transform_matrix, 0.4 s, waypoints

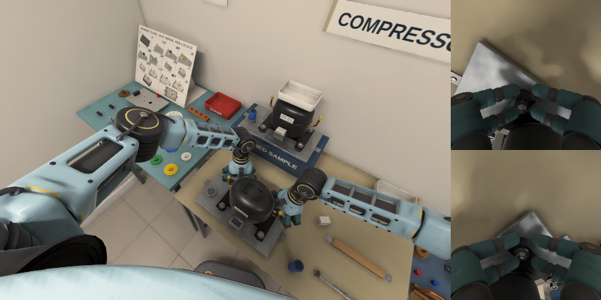R 374 -125 830, -7 14 -99, -88 -47 -1, 15, tips 19 -15 109, 19 15 109, -19 15 109, -19 -17 109. L 461 41 830, -15 -3 -99, 24 -97 0, 14, tips 19 15 109, 19 -15 109, -19 -17 109, -19 15 109. Base. Camera 123 19 1494, 58 13 -80, 22 -97 0
right matrix: 0.470 -0.880 -0.065 0.374 -0.869 -0.475 0.137 -0.125 -0.152 -0.008 -0.988 0.830; gripper: 0.015; thumb: 0.019 -0.015 0.109; index: 0.019 0.015 0.109; middle: -0.019 0.015 0.109; ring: -0.019 -0.017 0.109
left matrix: 0.959 0.240 -0.148 0.461 0.238 -0.971 -0.032 0.041 -0.152 -0.005 -0.988 0.830; gripper: 0.014; thumb: 0.019 0.015 0.109; index: 0.019 -0.015 0.109; middle: -0.019 -0.017 0.109; ring: -0.019 0.015 0.109
base: 0.000 0.000 0.000

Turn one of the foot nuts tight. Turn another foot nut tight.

right matrix: 0.468 -0.881 -0.070 0.381 -0.870 -0.474 0.136 -0.111 -0.153 -0.003 -0.988 0.827; thumb: 0.019 -0.016 0.109; middle: -0.019 0.014 0.109; ring: -0.019 -0.015 0.109
left matrix: 0.960 0.240 -0.147 0.445 0.238 -0.971 -0.031 0.049 -0.150 -0.005 -0.989 0.828; middle: -0.019 -0.015 0.109; ring: -0.019 0.015 0.110
base: 0.000 -0.001 -0.003
